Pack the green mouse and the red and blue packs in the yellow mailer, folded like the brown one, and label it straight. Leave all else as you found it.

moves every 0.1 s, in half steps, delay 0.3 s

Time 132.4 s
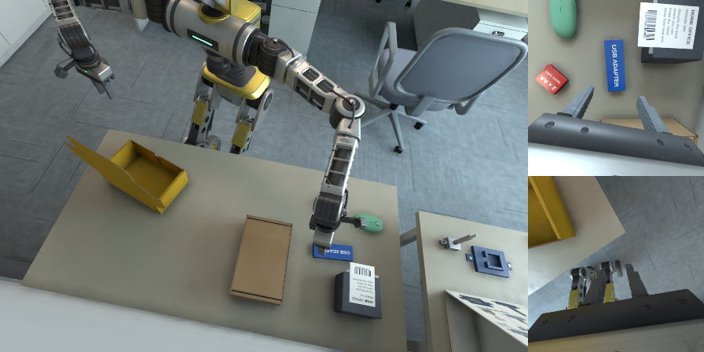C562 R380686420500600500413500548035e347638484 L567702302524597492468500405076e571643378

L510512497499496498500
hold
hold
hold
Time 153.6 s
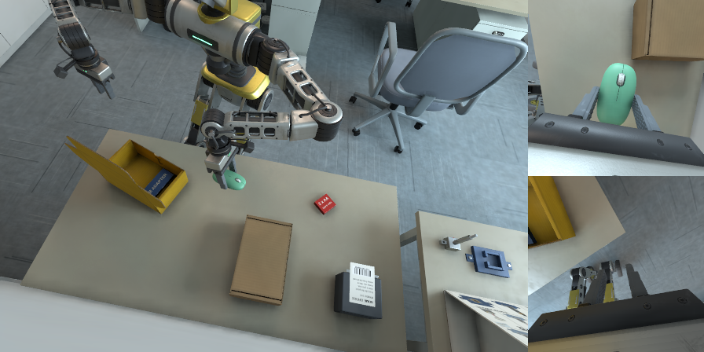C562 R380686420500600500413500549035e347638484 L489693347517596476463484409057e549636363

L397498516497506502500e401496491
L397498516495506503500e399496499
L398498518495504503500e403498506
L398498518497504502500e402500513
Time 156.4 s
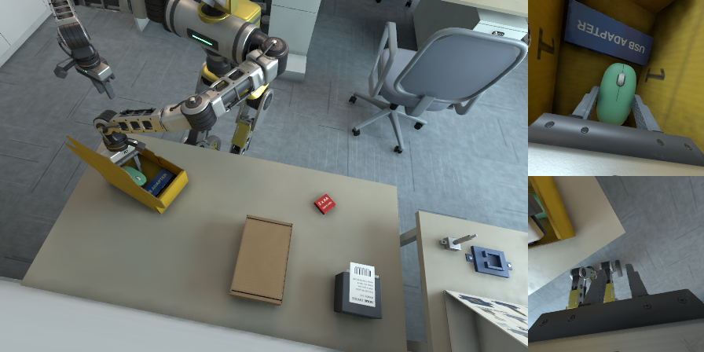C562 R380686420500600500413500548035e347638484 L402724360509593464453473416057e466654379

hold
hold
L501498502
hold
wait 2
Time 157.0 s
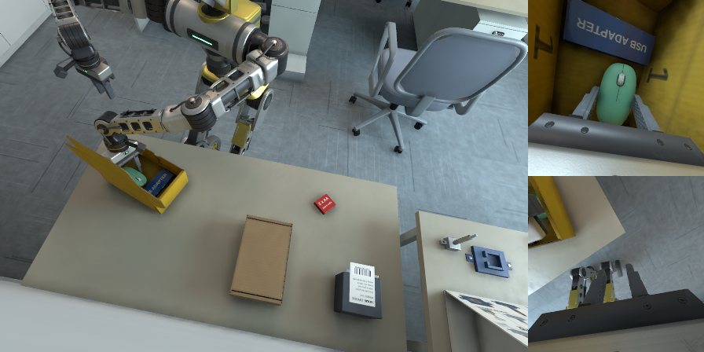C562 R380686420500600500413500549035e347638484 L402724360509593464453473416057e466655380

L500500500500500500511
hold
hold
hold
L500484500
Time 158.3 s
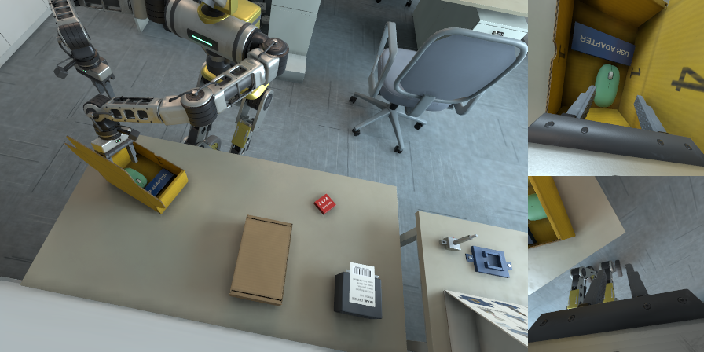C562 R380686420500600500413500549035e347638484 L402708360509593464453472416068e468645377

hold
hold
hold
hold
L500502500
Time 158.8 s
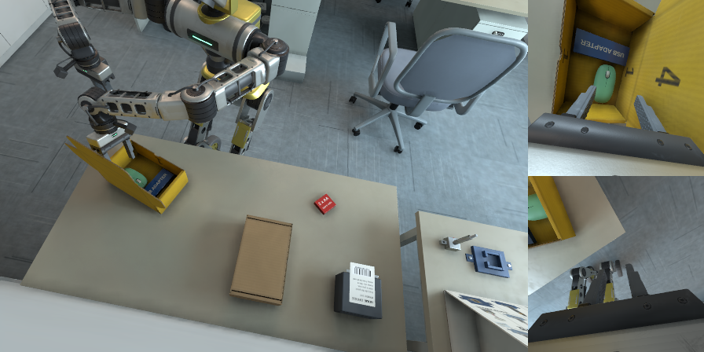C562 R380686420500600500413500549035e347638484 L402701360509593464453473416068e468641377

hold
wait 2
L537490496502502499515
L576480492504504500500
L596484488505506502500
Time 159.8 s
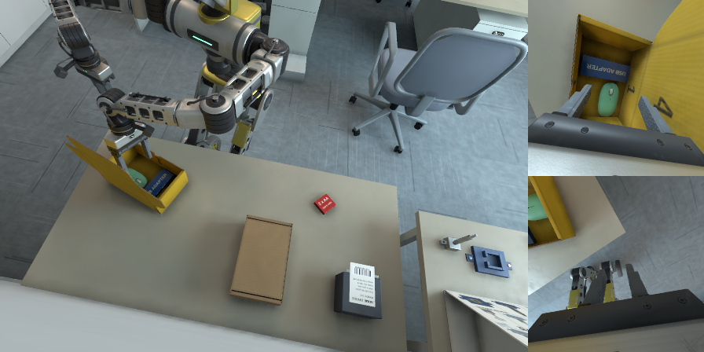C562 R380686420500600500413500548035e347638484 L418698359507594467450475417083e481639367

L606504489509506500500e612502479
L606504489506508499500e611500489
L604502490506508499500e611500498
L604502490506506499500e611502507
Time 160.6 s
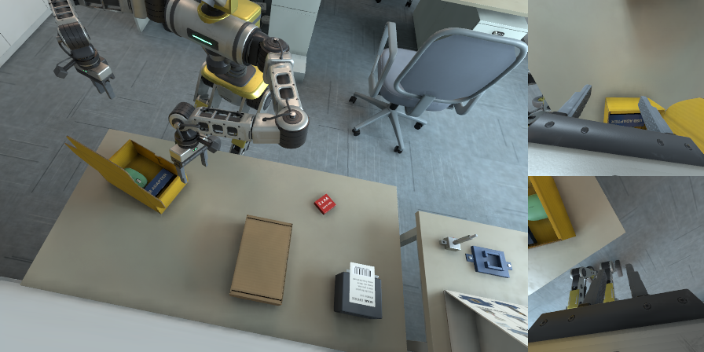C562 R380686420500600500413500549035e347638484 L463699354504597475441482421083e529638358

L603502491506506499500
L604502490506506499500
L604504490506508499500
L603504488506508499500
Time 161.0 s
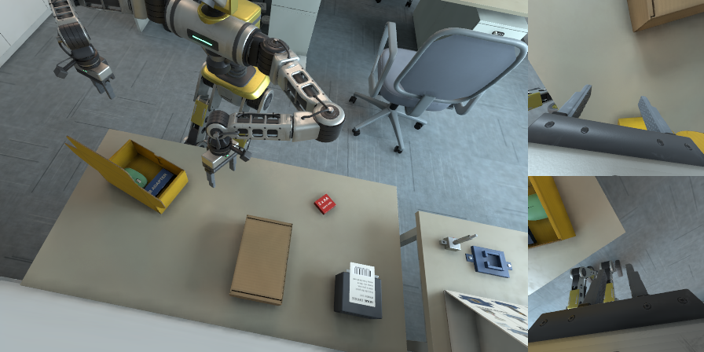C562 R380686420500600500413500548035e347638484 L486700352502598480437486424083e554639366

L602502489507506501500
L603502488507506501500
L604502490506508499500
L604502490506508499500
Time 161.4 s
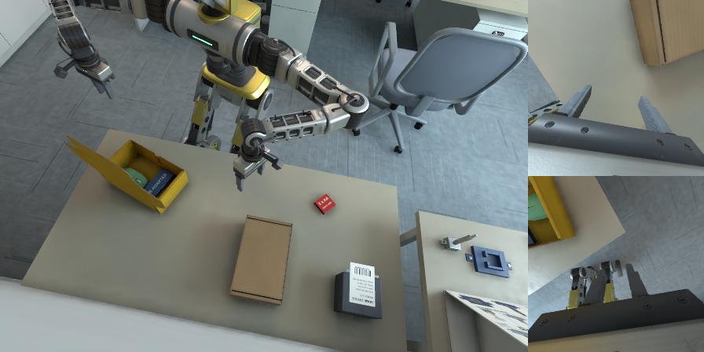C562 R380686420500600500413500549035e347638484 L509700350501599485432490427083e574642381

L602502489506508499500
L602504489506508499500e523512558
L604502490506506499500e520514553
L604502490506506499500e513514543
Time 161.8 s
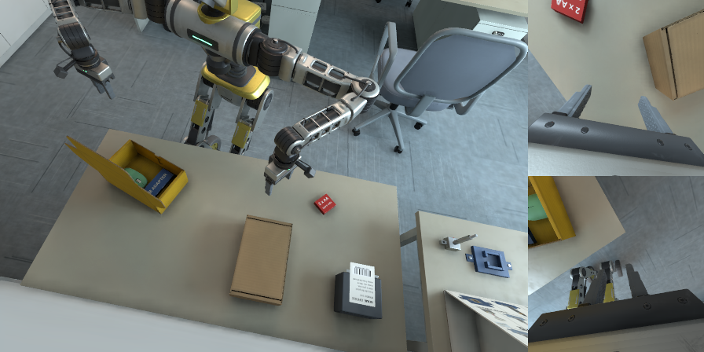C562 R380686420500600500413500549035e347638484 L532701347500600490428493430083e585645398

L603502488506508499500e511508535
L602504489506508499500
L600508490506508499500
L583530493506506499500
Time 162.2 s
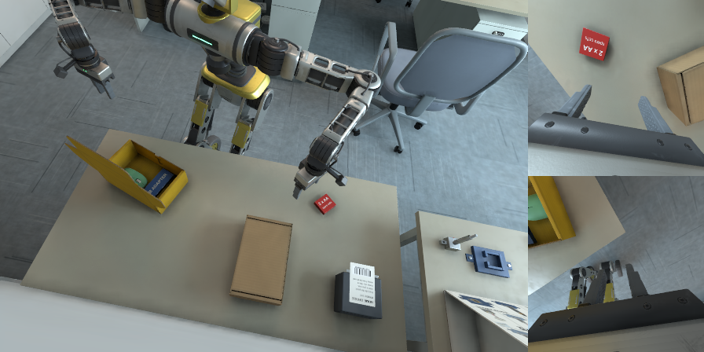C562 R380685420500600500413500548035e347638484 L555701345500600495425497434083e590647410

L561548494504504500500
L532536496
L511512499
hold
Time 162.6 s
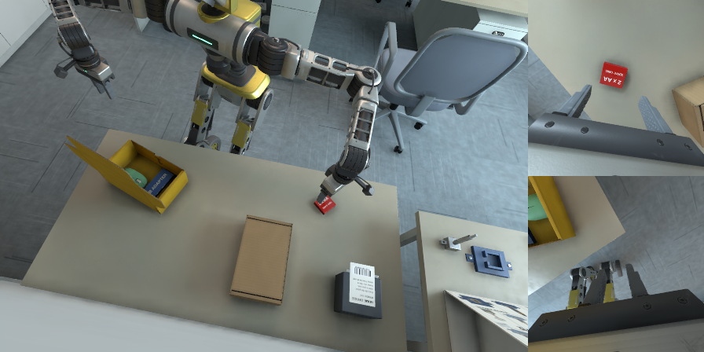C562 R380686420500600500413500548035e347638484 L575706343500600500422500438083e591647414

hold
hold
hold
L499500498
L499498498
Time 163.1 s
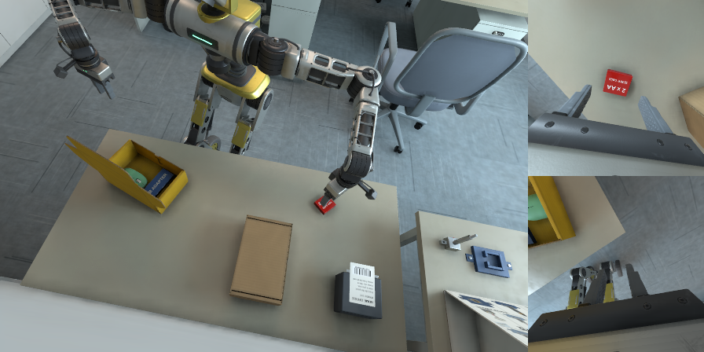C562 R380686420500600500413500549035e347638484 L577709343500600500421500438083e591647413

hold
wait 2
L496534500500502500492
L492566502
L495570503e497506490
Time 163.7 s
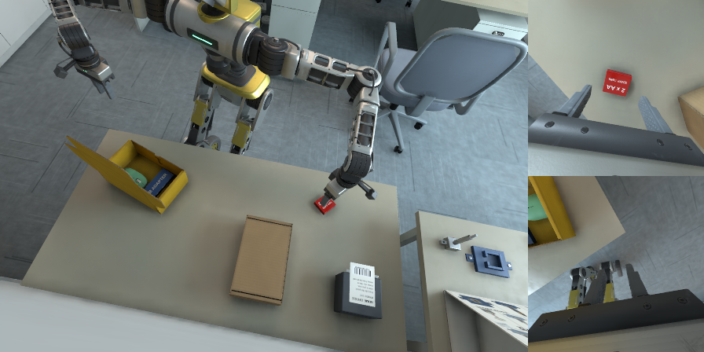C562 R380686420500600500413500549035e347638484 L577709343500600500421500438083e591647413

L496556500
L497544499
L501538502
L500522500
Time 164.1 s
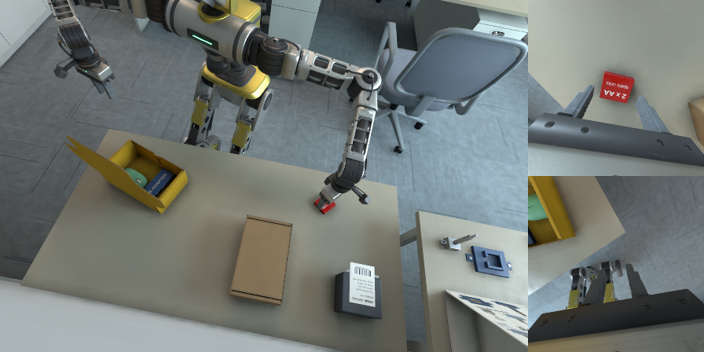C562 R380686420500600500413500548035e347638484 L576720343500600500421500439075e591647412

L500508500
hold
hold
L500498500500500500496
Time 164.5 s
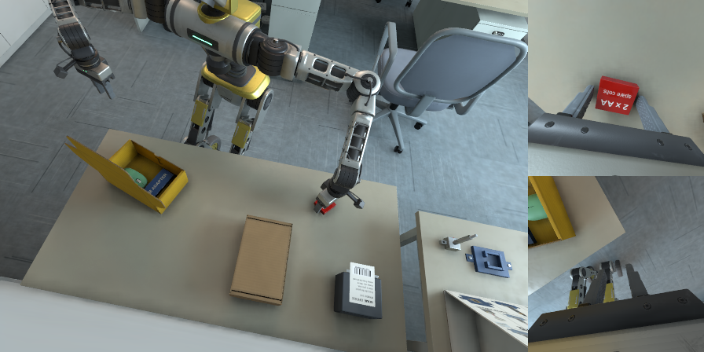C562 R380686420500600500413500549035e347638484 L576728343500600500421500439075e590647409

hold
L500500500500500500496
hold
L500500500500500500496
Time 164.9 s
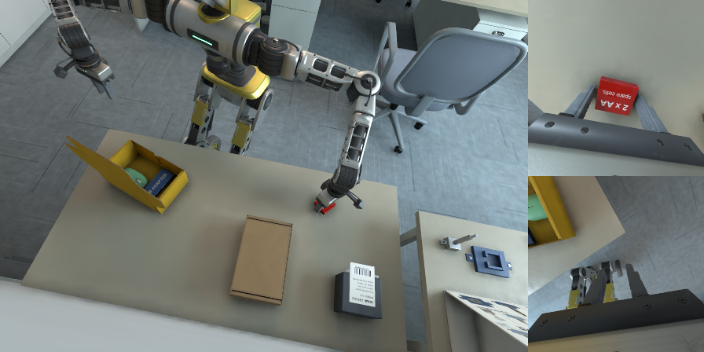C562 R380686420500600500413500549035e347638484 L576728343500600500421500439071e590647409

hold
L500500500500500500496
hold
L500500500500500500496
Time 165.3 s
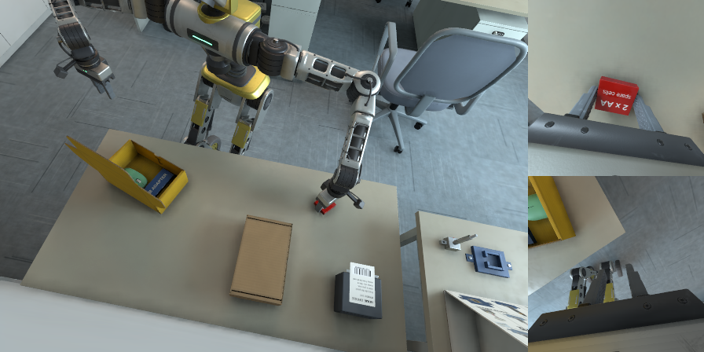C562 R380686420500600500413500548035e347638484 L576728343500600500421500439063e590647409

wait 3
L500474500
L500442500
L498418501
L494406501500502500500
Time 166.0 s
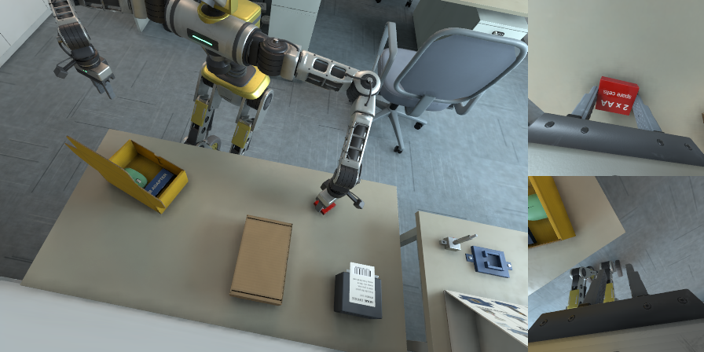C562 R380686420500600500413500548035e347638484 L576728343500600500421500439059e590647409

L472410504500506500506e501506506
L446426510502512499500
L421458514502516499500
L404486517500520500500
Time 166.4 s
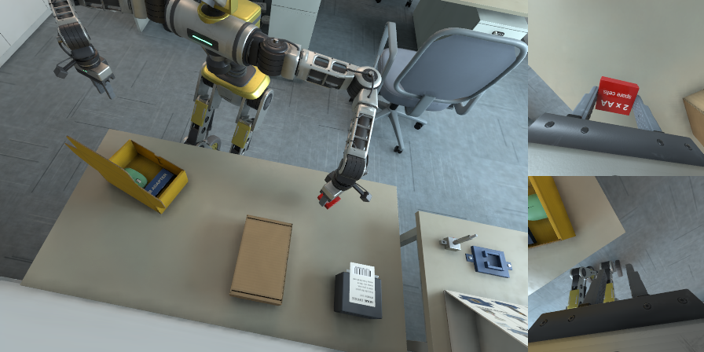C562 R380686420500600500413500549035e347638484 L575714343500600500421500439059e591647413

L398498518500520500500
L395500517501520502500
L395500517501522502500
L398500518501522502500
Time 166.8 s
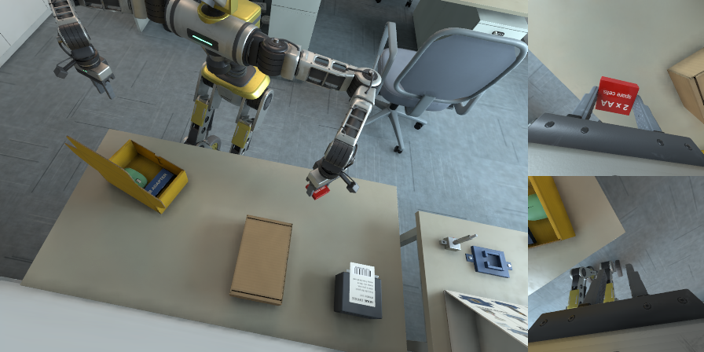C562 R380686420500600500413500549035e347638484 L559701346501600500414501449059e590647411

L398500518501520502500
L396500519500520500500
L396500519500522500500
L397500516501522502500
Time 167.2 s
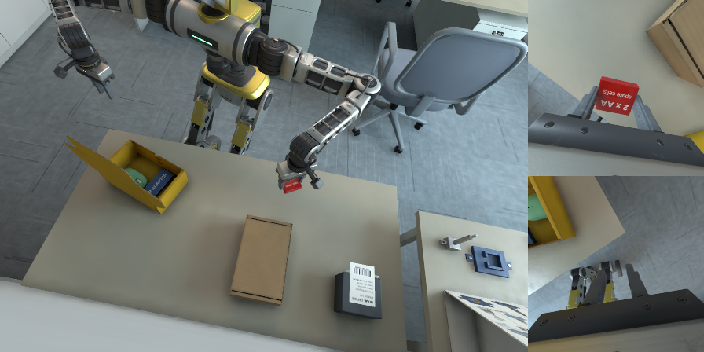C562 R380686420500600500413500549035e347638484 L536701350500600500407500463059e587645401

Re502500499 L397500516501520502500e444486428
L398500518498520501500
L398498518498520501500
L398500518501520502500
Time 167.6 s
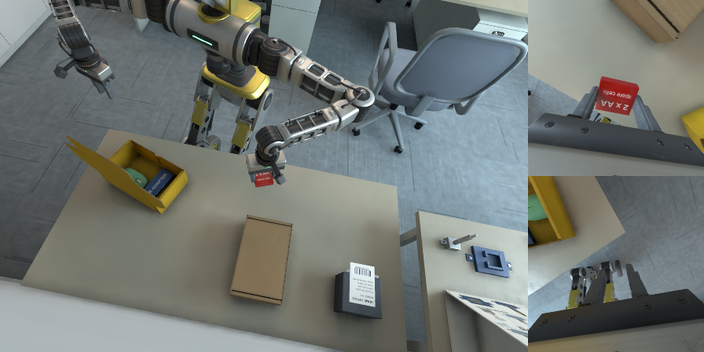C562 R380686420500600500413500548035e347638484 L514701354501600500402501479059e578643386

L398500518501522502500
L398500518500522500500e406486447
L398500518500520500500
L397498516501520502500
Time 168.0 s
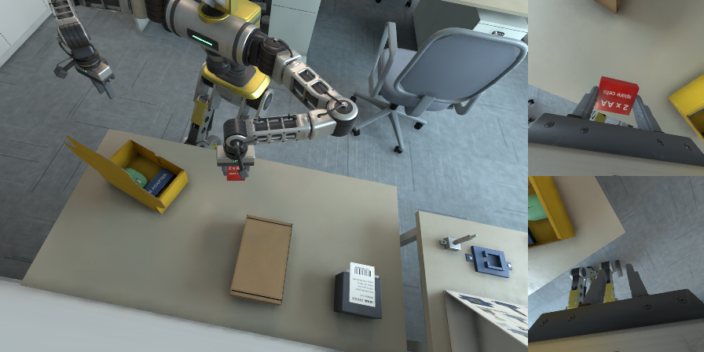C562 R380686420500600500413500549035e347638484 L491701358500600500400500494059e561640370

L396500519501520502500
L396500519498522501500
L398500518498522501500
L397498516501520502500e400496496
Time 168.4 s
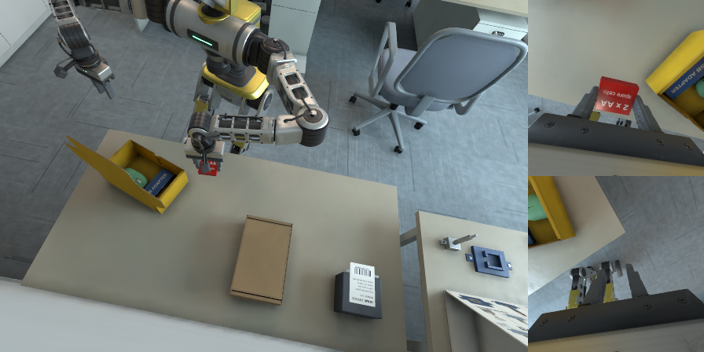C562 R380686420500600500413500549035e347638484 L468701362501600501401500510059e540639360

L397498516501520502500e397496505
L398500518498522501500e401502512
L399500520498522501500e399506520
L400502517498520501500e401504528
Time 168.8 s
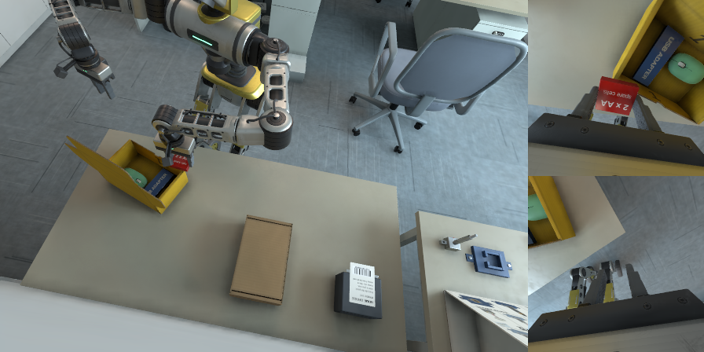C562 R380686420500600500413500549035e347638484 L448701365501600500403500524059e516639357

L401508516501520502500e407510534
L414514514501518502500e421514535
L449510508
L483504503
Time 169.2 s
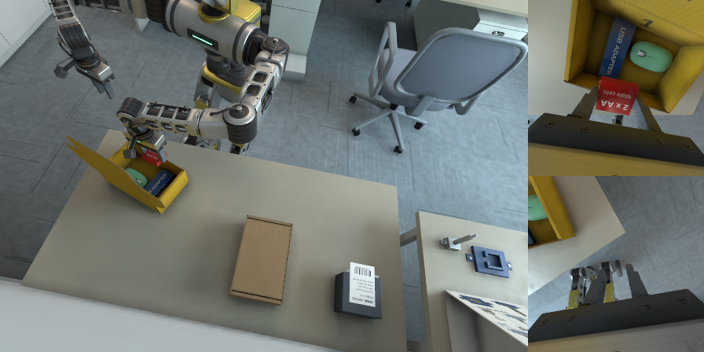C562 R380686420500600500413500548035e347638484 L423701370501600500409501541059e494639361

hold
L502500499
hold
hold
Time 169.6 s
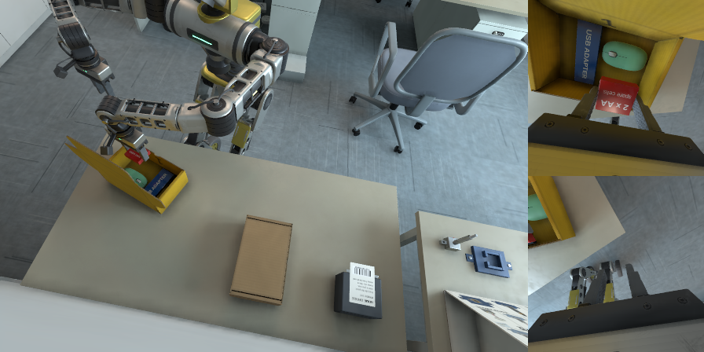C562 R380686420500600500413500549035e347638484 L410703372500600500412500548059e482641367

L502500499
hold
L502500499
L502500499500502500500
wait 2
L498530501
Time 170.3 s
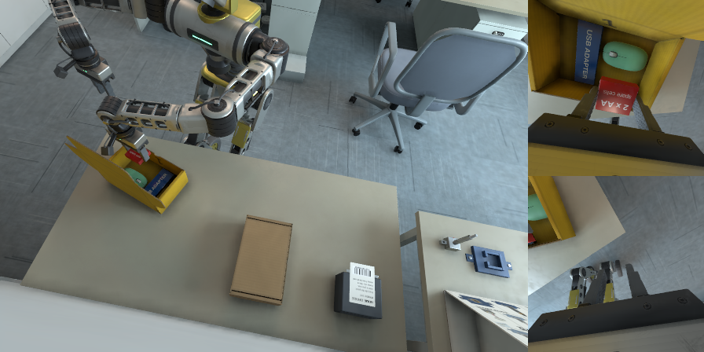C562 R380686420500600500413500549035e347638484 L411703372500600500412500548059e483641366

L498560501
L501572502
L501568502
L500562500
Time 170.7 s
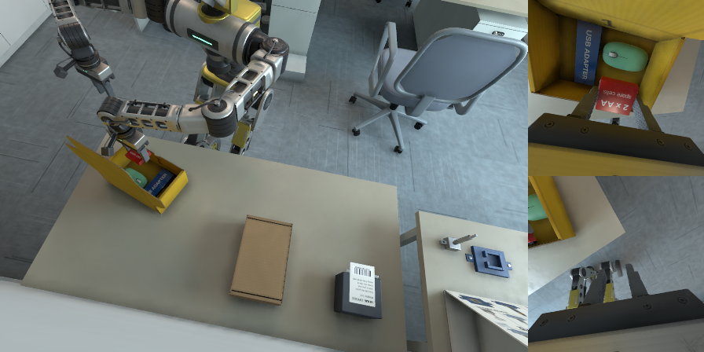C562 R380686420500600500413500549035e347638484 L411706372500600500413500549059e482643366

L499554498
L500538500e497512504
L500522500
L500510500
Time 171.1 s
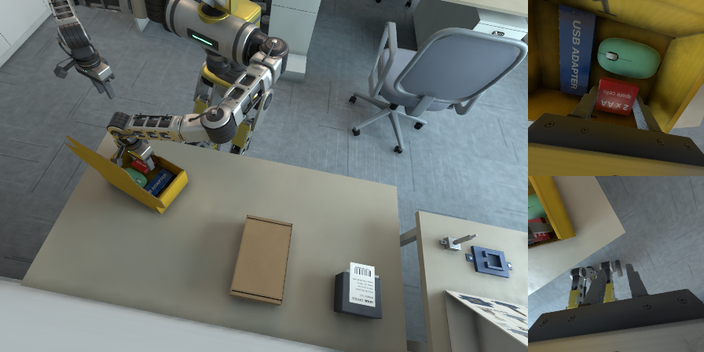C562 R380686420500600500413500549035e347638484 L411719372500600501413500549059e481651367

hold
hold
hold
L500500500500500500511
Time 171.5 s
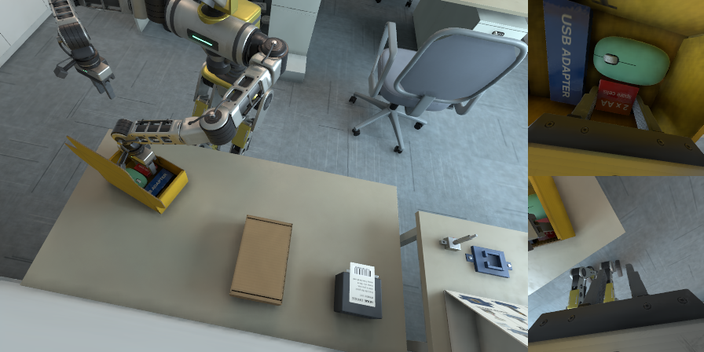C562 R380686420500600500413500549035e347638484 L411727372500600500413500549059e481654368

hold
hold
hold
L500482500
L500454500
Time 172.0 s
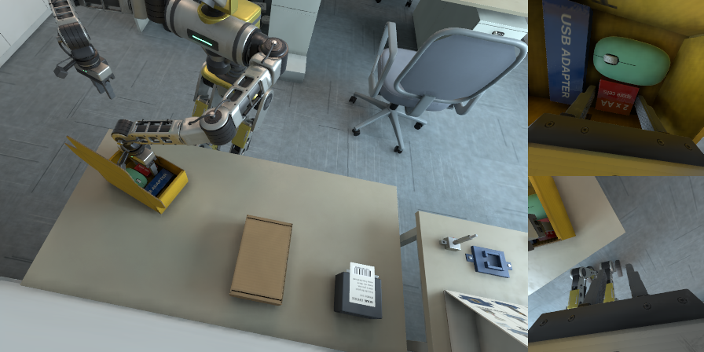C562 R380686420500600500413500549035e347638484 L411727372500600500413500549070e481654368

L500434500
L500428500
L502428499
L500428500
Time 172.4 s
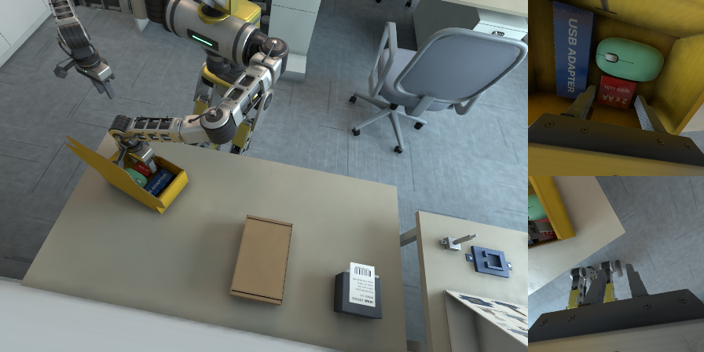C562 R380686420500600500413500548035e347638484 L411720372500600500413500549070e481651367

L500446500
L500476500
hold
L500500500
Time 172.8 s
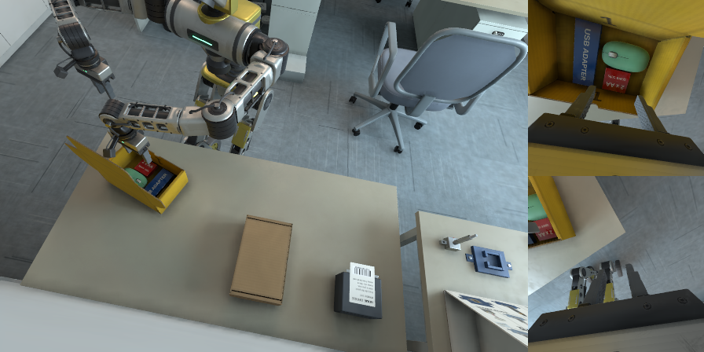C562 R380686420500600500413500548035e347638484 L411705372500600500413499549070e483644366

Le498490501
hold
hold
hold
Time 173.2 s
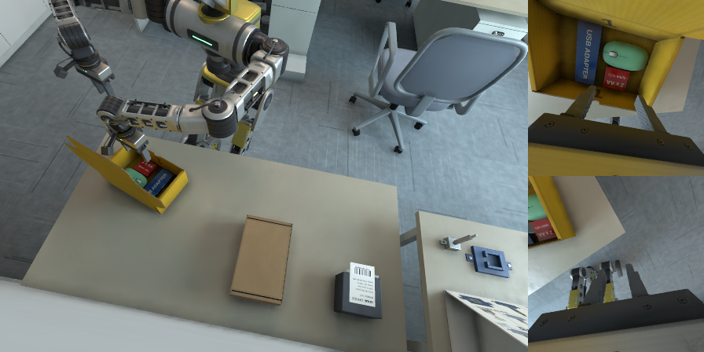C562 R380686420500600500413500549035e347638484 L411703372500600500413500549070e483642366

hold
R500486475505520484510 L527470494497522506475
R500470447509538467500 L555440488495542512500
R503464436511544462500 L566426484494548515500
R502466437510546460500 L566428486494550515500
